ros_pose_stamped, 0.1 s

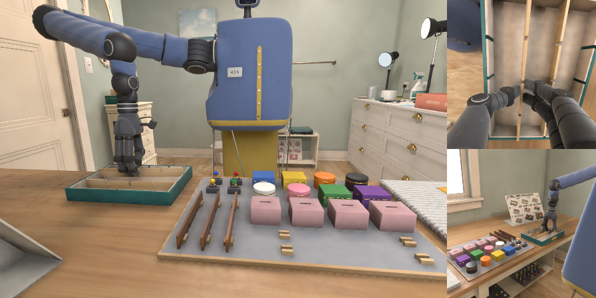R 572 -337 808, 6 0 -100, 100 2 6, 0, tips 0 -11 175, 15 10 177, -15 10 178. Base. Camera 1246 64 1059, -95 -16 -26, -15 99 -2
pose: {position: {x: 0.5725, y: -0.3371, z: 0.8083}, orientation: {x: 0.700, y: 0.714, z: 0.023, w: 0.021}}
gripper: {position: 0.0000}
thumb: {thumb_x: 0.0000, thumb_y: -0.0113, thumb_z: 0.1755}
index: {index_x: 0.0152, index_y: 0.0104, index_z: 0.1773}
middle: {middle_x: -0.0152, middle_y: 0.0102, middle_z: 0.1779}
base: {forward: 0.0000, left: 0.0000, turn_left: 0.000}

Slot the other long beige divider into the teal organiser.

pose: {position: {x: 0.5722, y: -0.3362, z: 0.8028}, orientation: {x: 0.700, y: 0.714, z: 0.023, w: 0.021}}
thumb: {thumb_x: 0.0000, thumb_y: 0.0049, thumb_z: 0.1683}
index: {index_x: 0.0152, index_y: -0.0049, index_z: 0.1704}
middle: {middle_x: -0.0152, middle_y: -0.0049, middle_z: 0.1704}
